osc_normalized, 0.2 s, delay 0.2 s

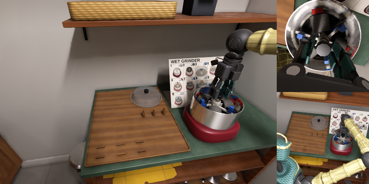R 705 -288 207, 0 -1 -100, 28 -96 1, 48. Base. Head 8 34. Camera 138 11 567, 82 11 -56, 14 -99 0

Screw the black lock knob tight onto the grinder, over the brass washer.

[0.002, 0.000, 0.005, 0.000, 0.018, 0.626, 0.15, 0.000, 0.000, 0.000, 0.000, 0.000]
